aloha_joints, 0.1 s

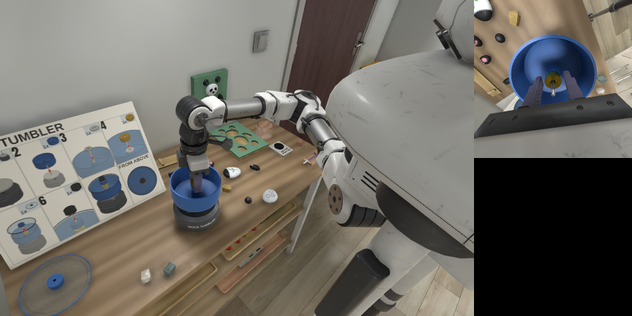R joints 25 91 -79 123 -83 99 -164, 559 238 145, 0 0 -100, -99 11 0, 41. Torso joints 596. Base. Camera 59 410 671, 66 -40 -63, -46 -89 8
[0.429, 1.581, -1.374, 2.150, -1.451, 1.725, -2.870, 0.37, 0.596, 0.000, 0.000, 0.000]

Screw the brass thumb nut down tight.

[0.424, 1.584, -1.374, 2.151, -1.454, 1.731, -2.925, 0.02, 0.596, 0.000, 0.000, 0.000]
